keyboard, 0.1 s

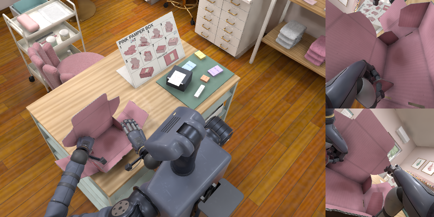R -123 1288 756, -28 78 55, -43 -62 66, 96, tips 15 -34 108, 21 128 109, 4 130 108, -13 128 107, -29 121 88. L -326 1351 722, -19 96 20, -16 17 -97, 0, tips 16 -38 104, 19 -52 108, 7 -46 62, -10 -43 56, -22 -42 51. Base. Camera 2233, 2 81 59, 100 -3 0

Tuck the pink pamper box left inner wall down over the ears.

R> a1 f10 w1 thumb 0 7 6 index 0 -5 3 middle 0 -3 2
